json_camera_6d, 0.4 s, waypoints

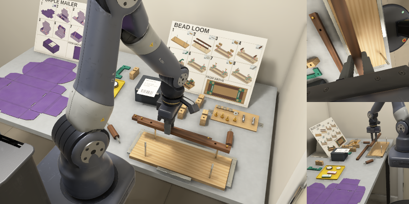R 54 90 957, -3 77 63, -41 57 -71, 21. Base. Camera 789, 2 -77 -64
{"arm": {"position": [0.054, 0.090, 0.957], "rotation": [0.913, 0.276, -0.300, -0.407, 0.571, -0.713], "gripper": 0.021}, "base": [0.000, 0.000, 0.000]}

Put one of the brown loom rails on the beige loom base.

{"arm": {"position": [0.071, 0.086, 0.970], "rotation": [0.925, 0.255, -0.283, -0.380, 0.580, -0.720], "gripper": 0.000}, "base": [0.000, 0.000, 0.000]}
